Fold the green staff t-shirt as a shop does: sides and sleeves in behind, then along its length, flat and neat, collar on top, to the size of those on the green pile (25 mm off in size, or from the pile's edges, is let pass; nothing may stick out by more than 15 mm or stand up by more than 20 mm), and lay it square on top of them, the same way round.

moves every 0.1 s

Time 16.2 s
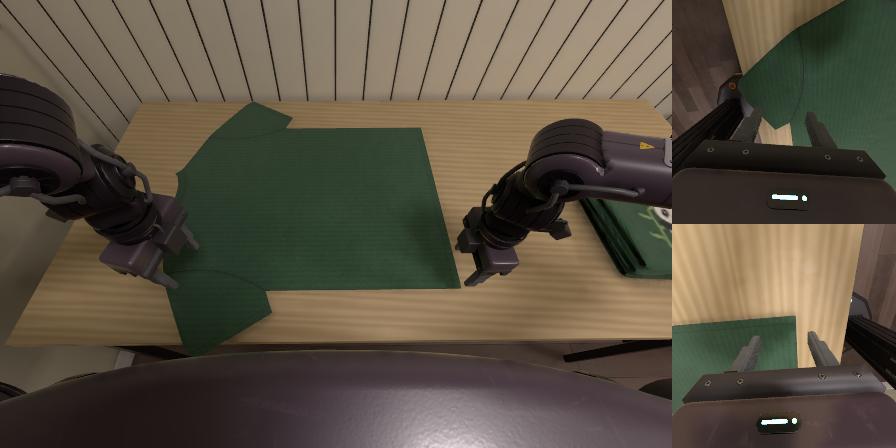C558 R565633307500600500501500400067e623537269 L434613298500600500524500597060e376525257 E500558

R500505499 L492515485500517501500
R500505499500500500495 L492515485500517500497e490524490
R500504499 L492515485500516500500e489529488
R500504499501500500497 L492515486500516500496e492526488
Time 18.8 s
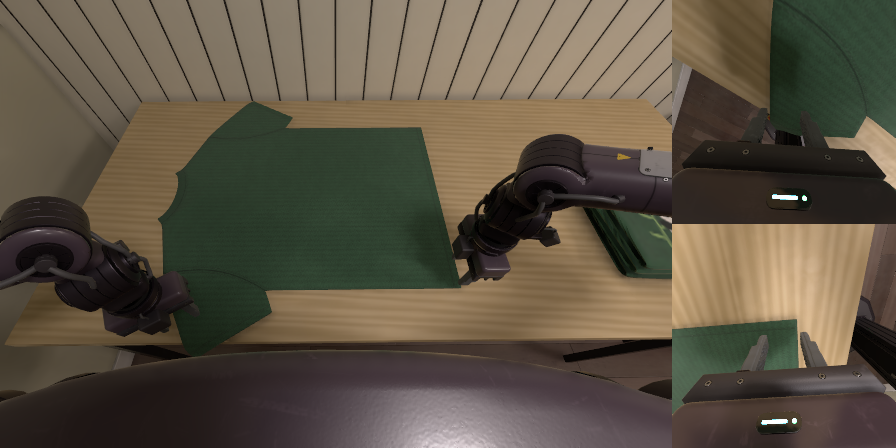C558 R565639307500600500501500400046e622538271 L426639282500600500586500550047e369550241 E500558

L501499499
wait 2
L500500499
hold
R500501500 L500501499
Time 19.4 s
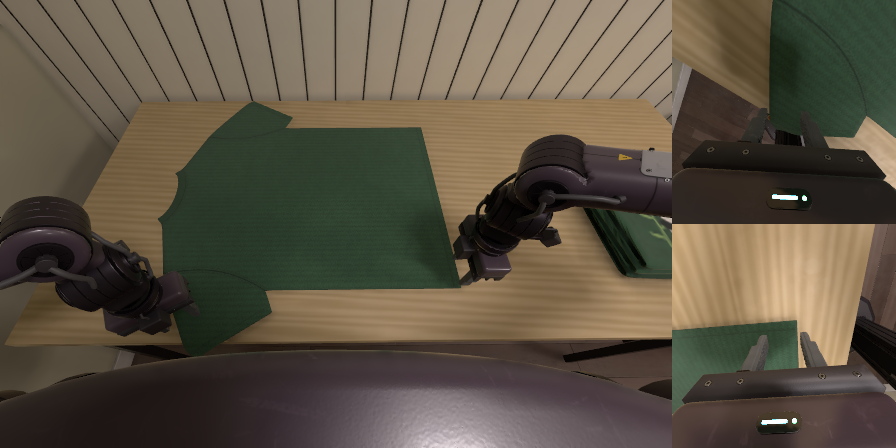C558 R566639307500600500500500400046e622539271 L426639282500600500586500550047e369550242 E500558

R500503500e501505501 L499503499
R500507500e500508502 L499507500
R500510500e500508503 L499509500
R499511500 L498510501
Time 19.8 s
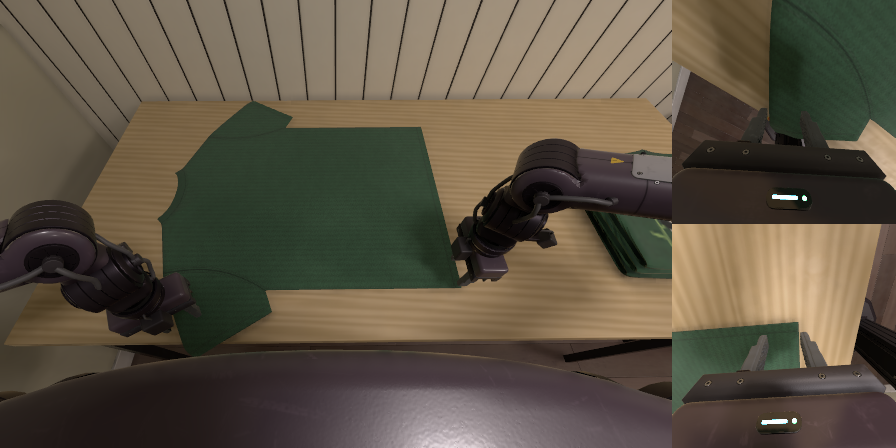C558 R566642307500600500500500400046e622541272 L426642282500600499586500550047e369551242 E500558

R499511500 L498511501
R500511500 L498512500501500500500
R500510500500500501500 L498510500
R499508500e501508500 L499507500
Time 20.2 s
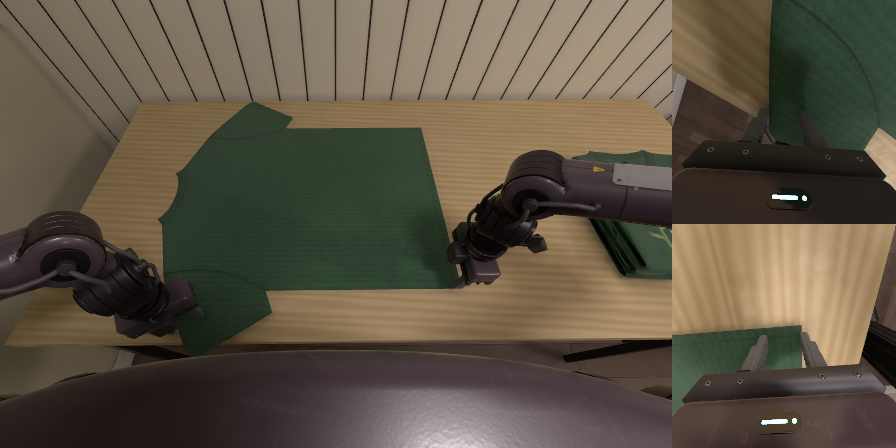C558 R565647308500600500500500400046e621544273 L425647283500600500586500550047e369551243 E500558

R500505500e500507501 L499505500
Re499504502
L500500500
hold
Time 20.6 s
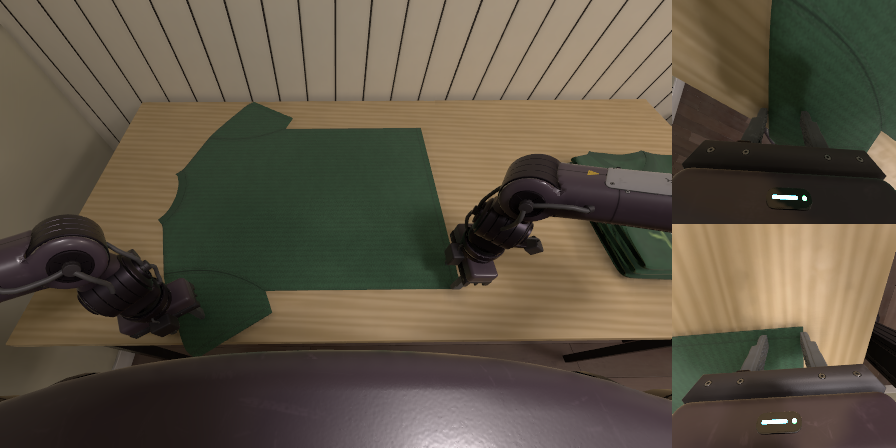C558 R565649308500600500501500400046e621546273 L424649283500600500586500550047e369551243 E500558

hold
R500500499
R500501499 L500500499
R500502499 L500501499
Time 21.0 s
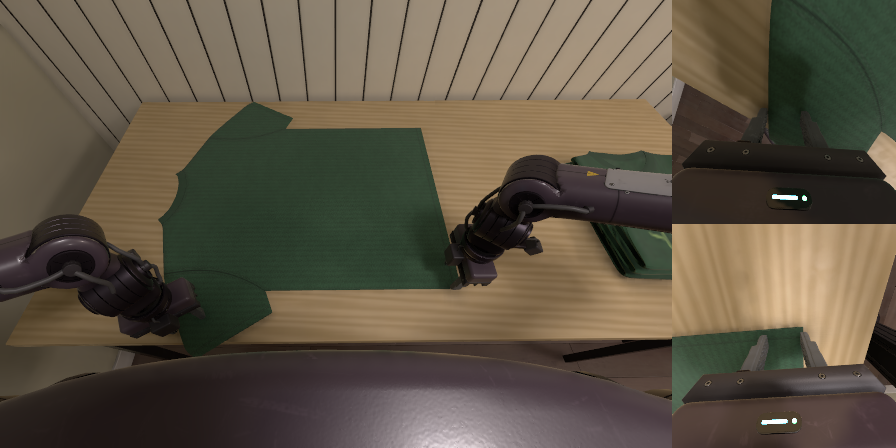C558 R565649308500600500500500400046e621546274 L424649283500600500586500550047e369551244 E500558

R501502499
R501502499
R500502499 L501501499
R500502499
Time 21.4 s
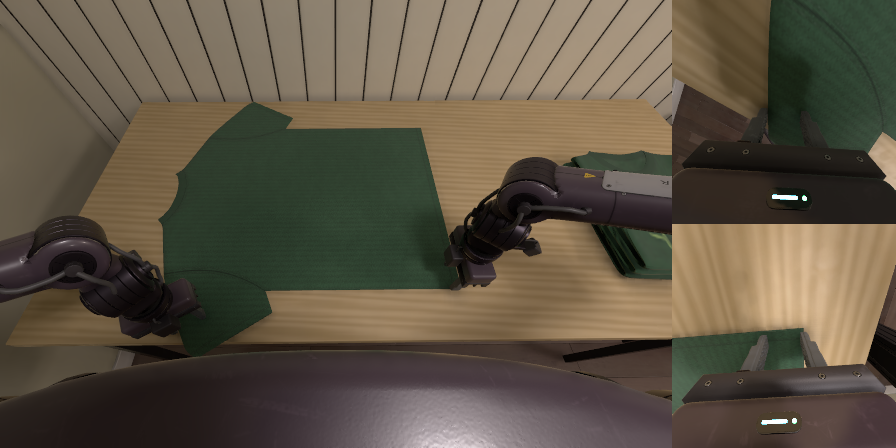C558 R565650308500600500500500400046e621547274 L424650283500600500586500550047e369551244 E500558

R500502499 L500500499
R500503499
L500501499
hold
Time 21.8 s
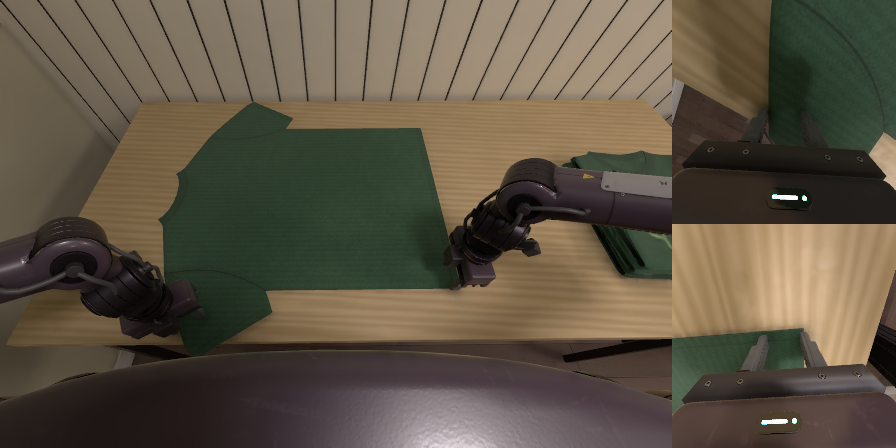C558 R565651308500600500500500400046e621547274 L424650283500600500586500550047e369551244 E500558

R500502499
L500500500
hold
L501500500500500500497
L501500499500500500496
L500500499500500500509
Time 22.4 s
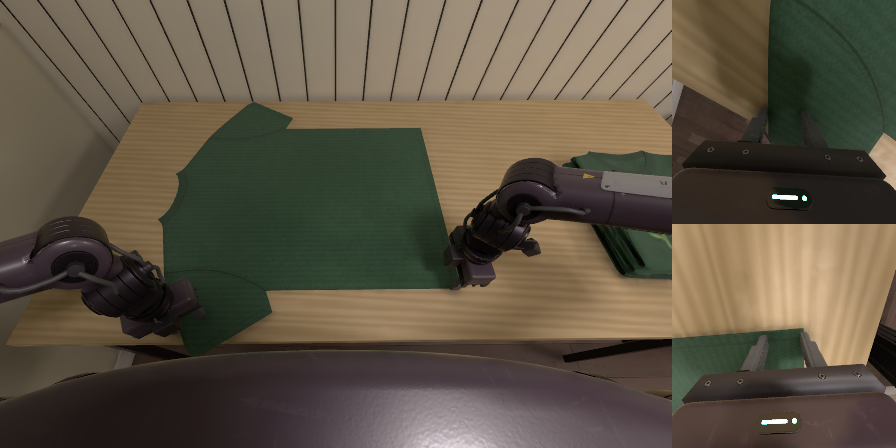C558 R565651308500600500500500400046e621547274 L425650283500600500586500550047e369551244 E500558

hold
hold
hold
hold
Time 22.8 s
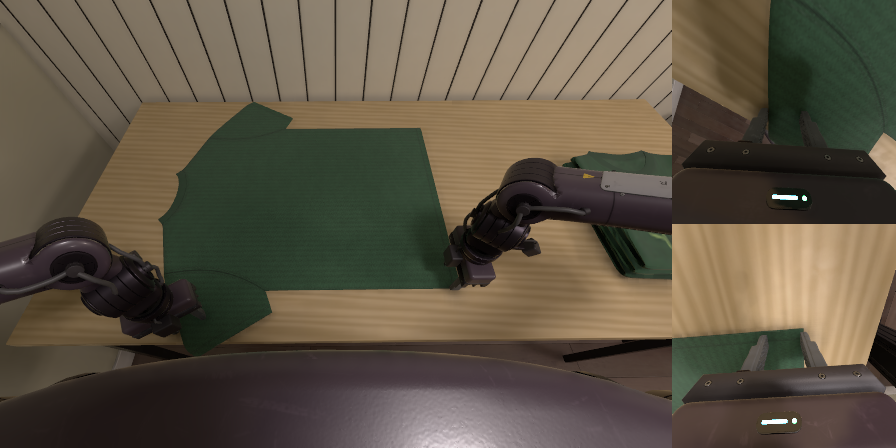C558 R565651308500600500500500400046e621547274 L424650283500600500586499550046e369551244 E500558

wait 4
L500501500
hold
L500501499
hold
hold
R500503499
R500503499500500500495 L500501499500500501495
R500502499
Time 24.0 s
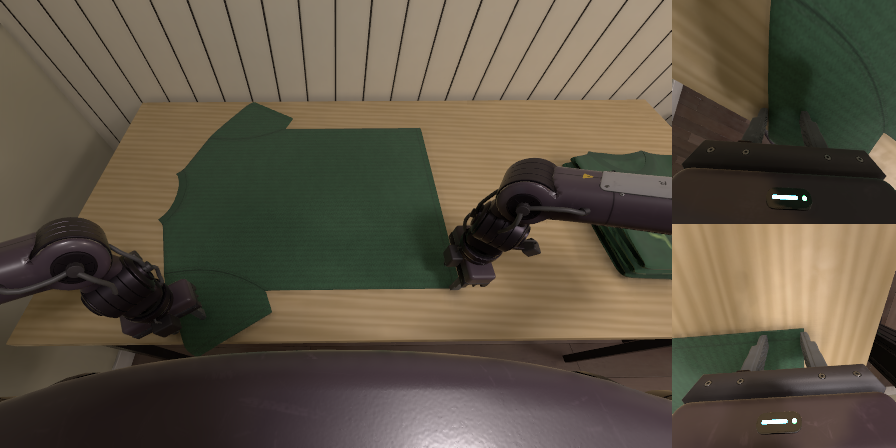C558 R565651308500600501500501400046e621547274 L424651284500600501586499550046e369551244 E500558

R500502499499500500495
hold
L500502499
hold
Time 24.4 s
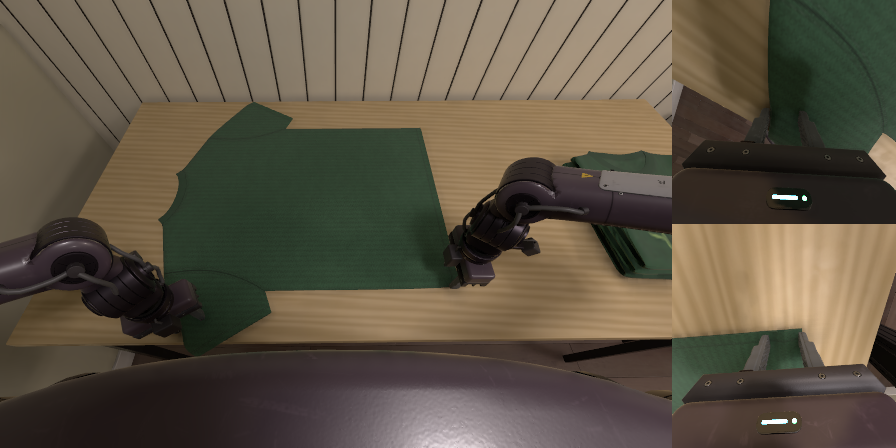C558 R565651308500600500501500400041e621547275 L424651283500600501586499550041e369551244 E500558

R500503498500500501496 L500501499500500500496
R500502499 L501501500
R500502500499500500490 L501501500499500501495
R500502501499500500490 L502502500
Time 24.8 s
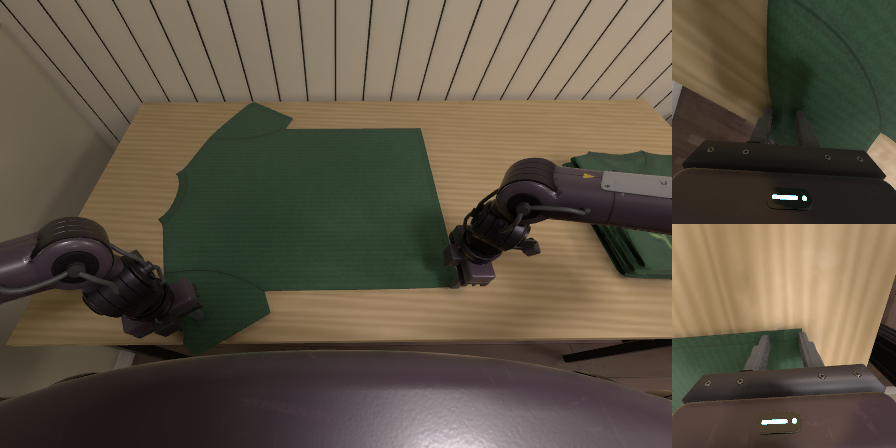C558 R565651309500600500501500400041e621547275 L425650284500600501586499550032e369551245 E500558

R500502502500500500490 L502502500500500500496
R501502501500500500495 L502501500
R500502501500500500492 L502501500500500501496
R500502501
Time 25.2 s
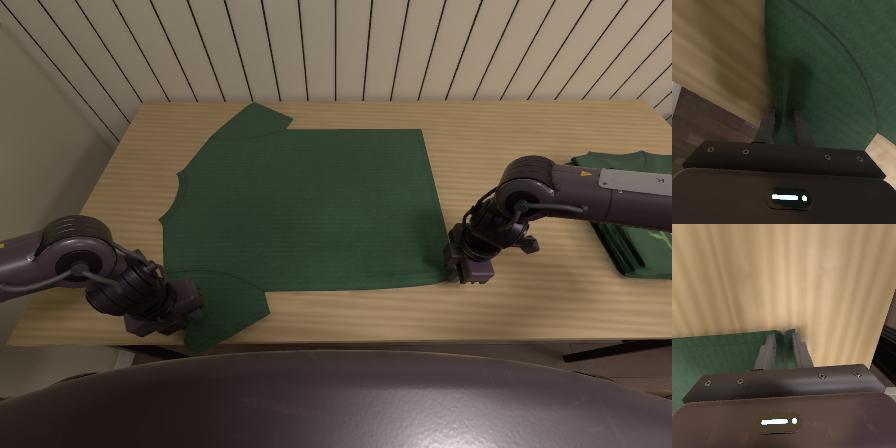C558 R565651310500600501501501400023e621547275 L426651284500600501586499550024e369551247 E500558

R501502501499500500497 L502502500499500500496
R501502502 L502502500
R500502502500500500496 L502502500500500500496
R500503502 L503501501
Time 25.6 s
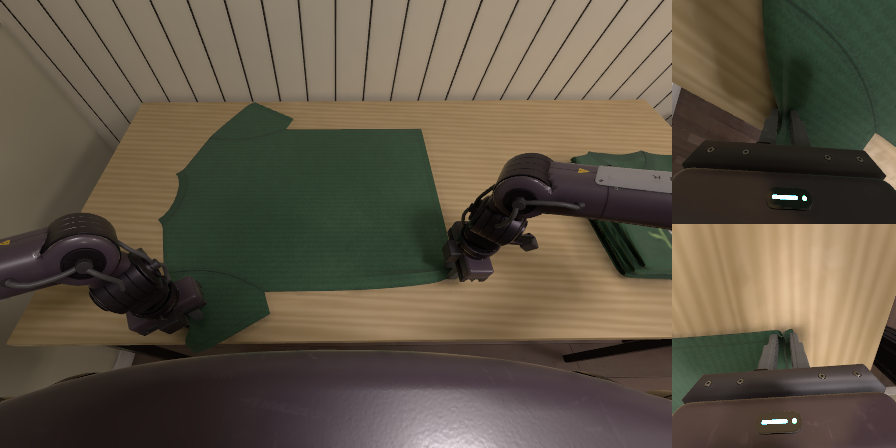C558 R565651311500600500501500400016e620547276 L427651285500600501586499550016e370551248 E500558

R500503502500500500495 L502501500500500501496
R501502502 L502502501
R501502502500500501497 L502501500499500500497
R500502502 L503501500
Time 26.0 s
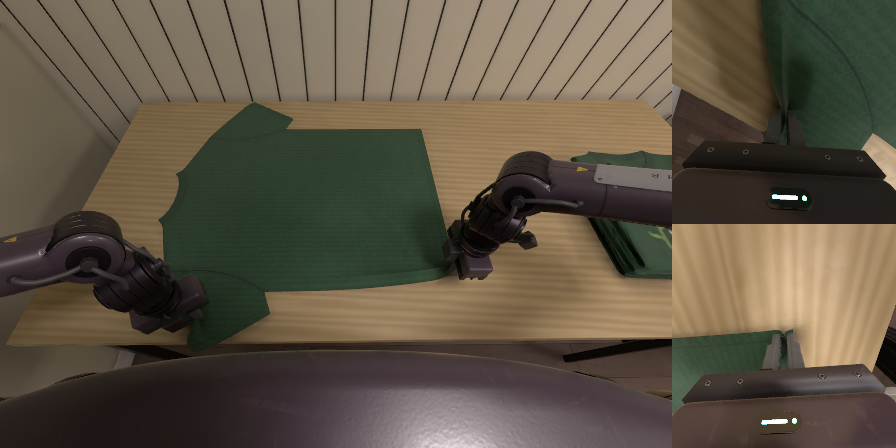C558 R565651312500600500501500400008e620547276 L427650285500600500586500550008e370551250 E500558

R500502502500500500495 L502501500500500500495
R500502502 L502502501
R500502502 L502502500
R500502502 L503502501
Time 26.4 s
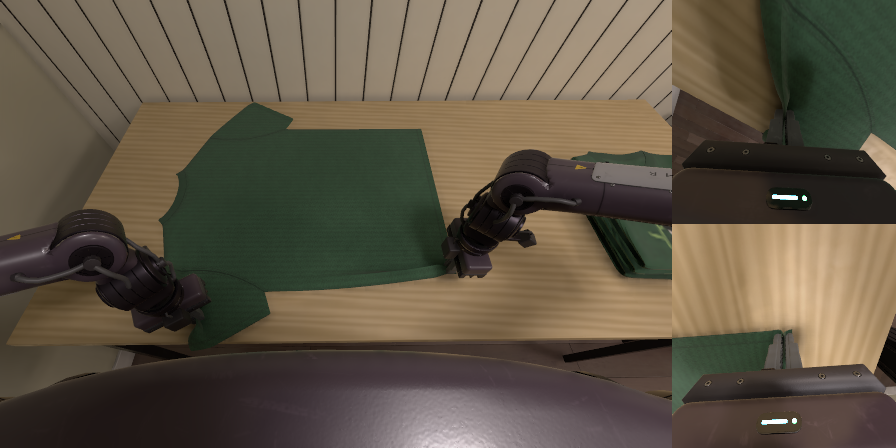C558 R565651313500600500501500400004e620547277 L428651286500600500586500550004e370551252 E500558

R501502502
L502501500
hold
R500503500
